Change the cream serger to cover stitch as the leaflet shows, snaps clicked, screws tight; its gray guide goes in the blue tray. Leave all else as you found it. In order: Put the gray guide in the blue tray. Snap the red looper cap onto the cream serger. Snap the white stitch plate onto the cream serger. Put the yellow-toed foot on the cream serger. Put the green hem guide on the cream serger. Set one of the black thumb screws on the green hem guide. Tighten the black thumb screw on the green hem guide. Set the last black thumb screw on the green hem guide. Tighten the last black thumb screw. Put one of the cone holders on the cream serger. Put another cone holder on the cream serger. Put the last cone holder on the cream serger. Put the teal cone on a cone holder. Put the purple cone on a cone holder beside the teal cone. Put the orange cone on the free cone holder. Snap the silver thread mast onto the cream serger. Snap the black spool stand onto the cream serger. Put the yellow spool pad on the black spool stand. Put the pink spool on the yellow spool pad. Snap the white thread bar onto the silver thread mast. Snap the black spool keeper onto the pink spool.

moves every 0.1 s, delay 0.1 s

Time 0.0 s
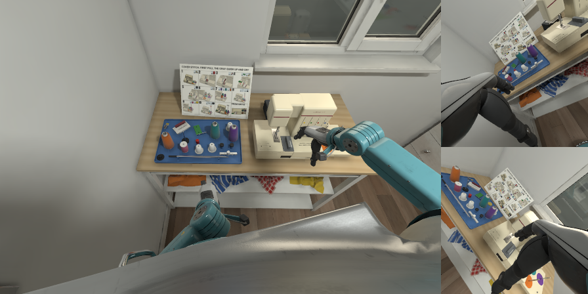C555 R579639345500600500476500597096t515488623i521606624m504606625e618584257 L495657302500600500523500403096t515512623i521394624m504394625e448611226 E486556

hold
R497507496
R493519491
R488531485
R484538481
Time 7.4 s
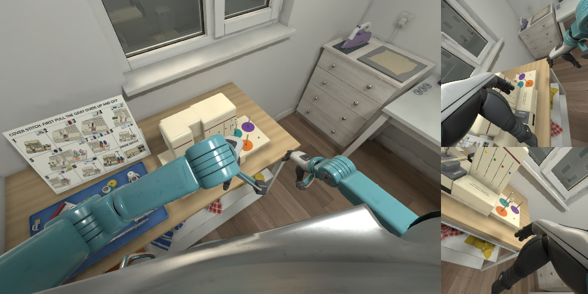C555 R572661334500600500476500597096t515488623i521606624m504606625e608595248 L510611313500600500474500403096t515512623i521394624m504394625e440594271 E486556

R500522500e500521500 L500522500e500522501
R500521500e500521500 L500521500e500522501
R500520500e500520500 L500520500e501521502
R500521500e500520500 L500521500e500521501
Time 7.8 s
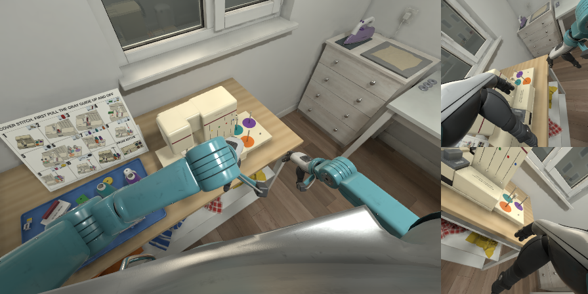C555 R572661333500600500476500597096t515488623i521606624m504606625e609595247 L511611311500600500474500403096t515512623i521394624m504394625e440594270 E486556

R500521500e500520500 L500521500e500522501
R500521500e500520500 L500521500e500522501
R500520500e500520500 L500520501e500521502
R500520500e500520500 L500520501e500521502
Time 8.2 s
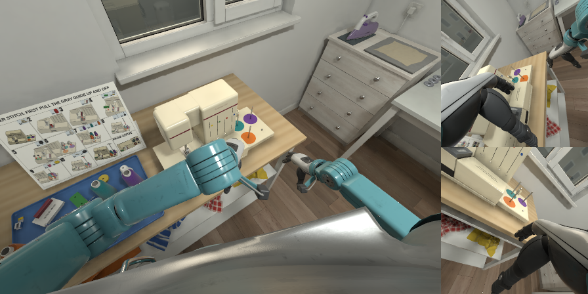C555 R572661332500600500476500597096t515488623i521606624m504606625e609594246 L511611310500600500474500403096t515512623i521394624m504394625e440594269 E486556

R500520499e500520500 L500520500e501522502
R500522499e500520500 L500521499e500523502
R500521500e500520501 L500521500e500523502
R500520500e500520501 L500520500e501522502
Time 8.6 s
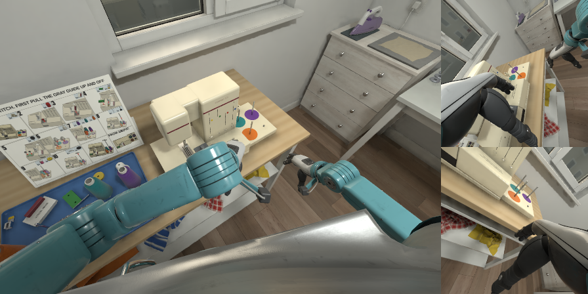C555 R573661330500600500476500597096t515488623i521606624m504606625e609595244 L511611309500600500474500403096t515512623i521394624m504394625e441595269 E486556

R500521500e500520501 L500521500e500522502
R500521500e500520501 L500521500e500522503
R500521500e500520501 L500521500e500523503
R500521500e500521501 L500521500e500523503
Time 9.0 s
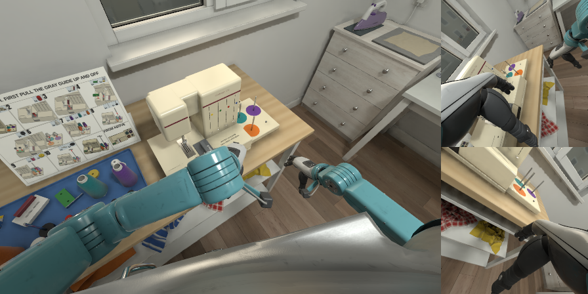C555 R573661328500600500476500597096t515488623i521606624m504606625e610594242 L512611307500600500474500403096t515512623i521394624m504394625e441596268 E486556

R500522500e499521501 L500523500e499523504
R500522500e499521501 L500522500e499521505
R500522500e499520501 L500521500e498520507
R500521500e499520501 L500521500e497519508
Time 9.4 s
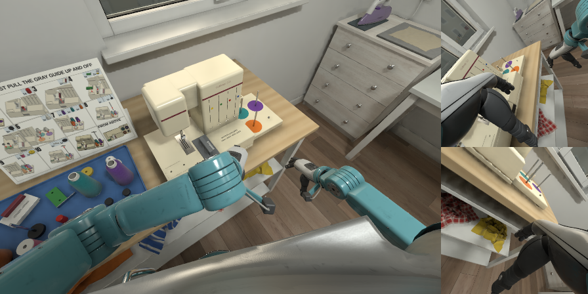C555 R574661325500600500476500597096t515488623i521606624m504606625e610593240 L513611304500600500474500403096t515512623i521394624m504394625e442596267 E486556

R500521500e500520501 L500521500499500500500e498519508
R500520500e500520501 L500521500e499520507
R500521500e500520501 L500521500e499522505
R500521500e499520501 L500522501e500523504
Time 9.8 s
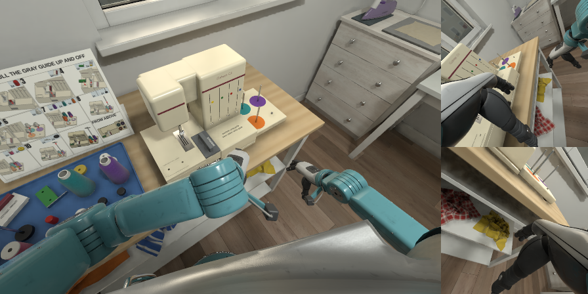C555 R574661323500600500476500597096t515488623i521606624m504606625e611592237 L513610302500600499474500403096t515512623i521394624m504394625e442594267 E486556

R500519500e500519500 L500522501499500500500e500523503
R500515500e501517500 L500520501e501522504
R500512500e501515500 L500515501499500499500e501519504
R500509500e500510500 L500511500499500499500e501513503
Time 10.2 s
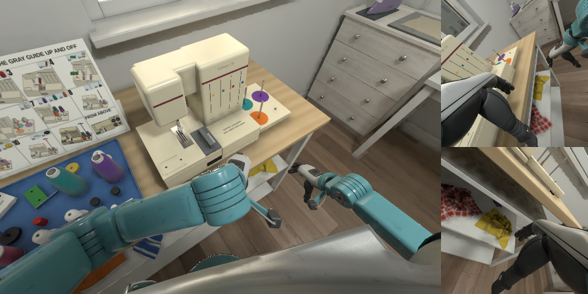C555 R575659319500600500476500597096t515488623i521606624m504606625e612591233 L514610298500600498474499403096t515512623i521394624m504394625e443596266 E486556

R500505500e500505500 L500507500499500500500e500507501
Re500502500
L500501500
hold
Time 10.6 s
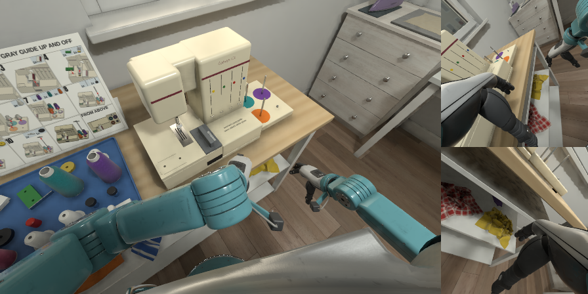C555 R575658318500600500476500597096t515488623i521606624m504606625e612590232 L514610297501600497474498403096t515512623i521394624m504394625e443595265 E486556

R500501500
hold
E505498
E526490
E558478
E588466
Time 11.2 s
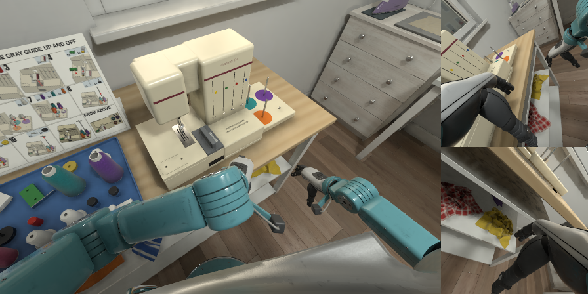C555 R578659316500600500479500598096t515488623i521606624m504606625e612590229 L516610297501600497471498404096t515512623i521394624m504394625e444595267 E488555

E606459
E605459
E585467
E552480
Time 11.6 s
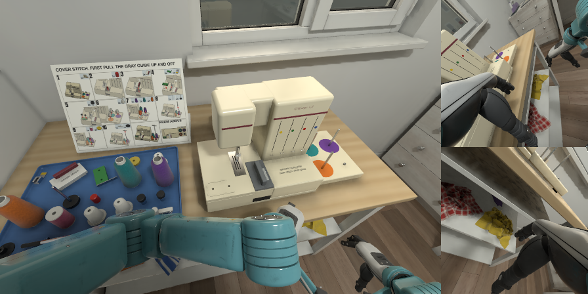C546 R604661277500600500520500598096t515488623i521606624m504606625e601593183 L540613284500600497435498424096t515512623i521394624m504394625e462598285 E512546

hold
hold
hold
hold
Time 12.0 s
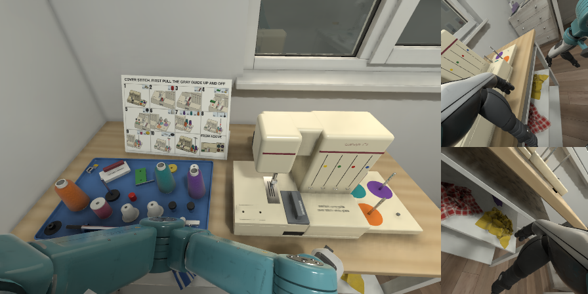C542 R611663257500600500537500593096t515488623i521606624m504606625e591594166 L549614276499600497423498437096t515512623i521394624m504394625e472599291 E522542

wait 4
Li501500500m501500500
Li502500500m502500500
hold
Li502500500
hold
hold
hold
L504492506501504501500t500497501i500506501m500503500e504489511
L507483513502508502500t500492501i500512501m500509500e509478522
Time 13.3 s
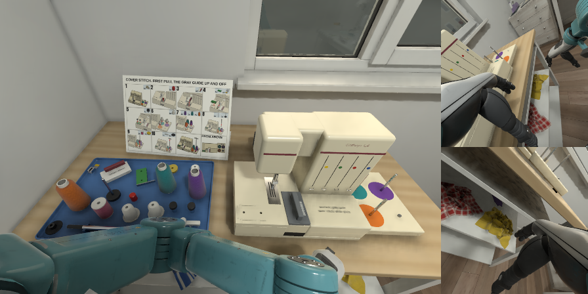C542 R611663257500600500537500593096t515488623i521606624m504606625e591594166 L549614276499600498422497437096t515512623i524395624m506394625e473598293 E522542

L509476521503512503500t500489501i500514501m500512500e510471529
L509473525504514504500t500488500i500512500m500512500e507465534
L507472528505516503500t500489500i500511500m500512500e501458537
L503473530505516502500t500488500i500511500m500512500e494462533
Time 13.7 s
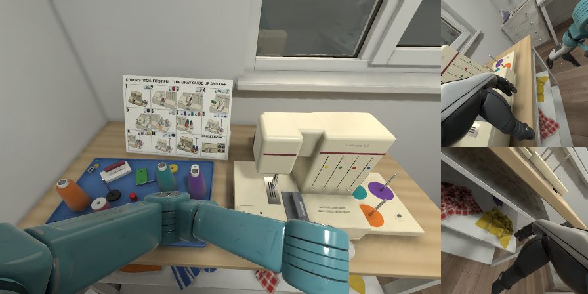C542 R611663257500600500537500593096t515488623i521606624m504606625e591594166 L553604285494600504412497452076t515499624i524411626m506407625e476583307 E522542

R500500500 L499476531505516502500t500486500i500511500m500512500e489472525
L497480532504516502500t500488500i500511500m500512500
L497485533503517501500t500489500i500512500m500512500
L497492533503517499500t500490500i500506500m500512500
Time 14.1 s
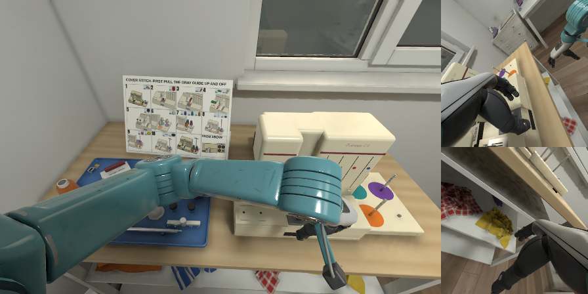C542 R611663257500600500537500593096t515488623i521606624m504606625e591594166 L552594299493599512403497475047t515485624i524424626m506422625e470573316 E522542

L498500532502516498500t500491500i500506500m500505500
L499506530501515498500t500497500m500505500
L500509525500512498500t500497500
L500510517499509499500i500502499
